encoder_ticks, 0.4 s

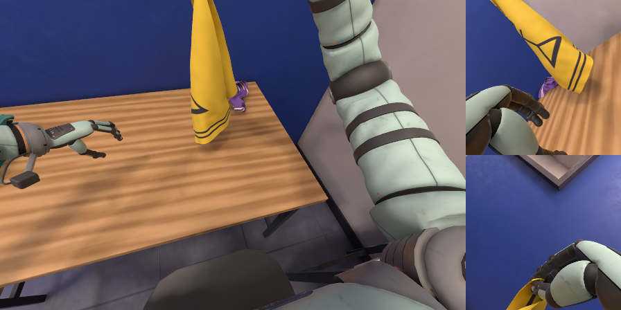R joints 93 41 -21 95 80 -97 58, 589 -64 1315, 51 26 -82, 72 39 57, 0, tips 14 41 102, 19 46 105, 4 45 104. L joints 35 70 -15 120 101 -59 11, 488 206 1004, 22 -26 -94, -61 72 -34, 44, tips 12 -11 104, 18 -67 105, 3 -67 105. Torso joints 225. Base. Head -15 45. Camera 147 -20 1340, 57 -18 -80, -26 -97 4
3101,2510,1807,3124,2958,943,2712,0,14,41,102,19,46,105,4,45,104,2441,2841,1878,3414,3193,1375,2169,44,12,-11,104,18,-67,105,3,-67,105,225,0,0,2048,1877,2560

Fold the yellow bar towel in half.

3101,2510,1807,3124,2958,943,2712,0,15,53,95,17,34,100,3,42,102,2441,2841,1878,3414,3193,1375,2169,44,12,-11,104,18,-68,105,3,-67,105,225,0,0,2048,1878,2560
